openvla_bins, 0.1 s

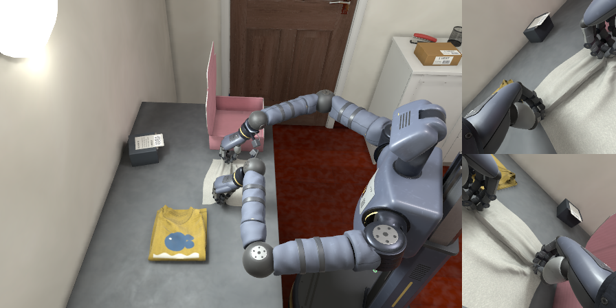R -2 26 1472, -1 71 70, -100 5 -6, 0, tips 16 44 122, 22 56 125, 4 54 124, -12 53 122, -28 54 109. L -21 159 1334, 0 71 70, 97 17 -17, 0, tips 17 -43 123, 22 -57 125, 5 -54 124, -13 -51 122, -27 -54 110. Base. Camera 1879, 1 -71 -70

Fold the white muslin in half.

129 125 125 128 127 129 2 128 128 128 128 128 128 128 128 128 128 128 128 128 128 128 129 125 125 128 127 129 0 128 128 128 128 128 128 128 128 128 128 128 128 128 128 128 128 128 128
